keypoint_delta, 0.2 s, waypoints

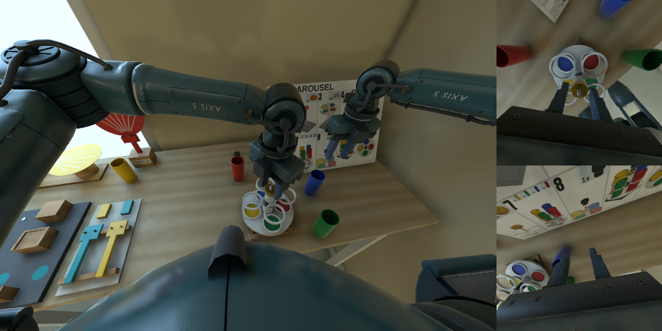R 261 336 359, -1 100 1, 100 0 9, 38. L 55 335 237, 2 100 1, 63 0 -78, 39. Base. Head -5 47. Camera 471, 0 73 68, 100 0 0

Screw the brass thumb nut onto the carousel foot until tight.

R500500500 L501500501503500495496500501 B500500500 E501500
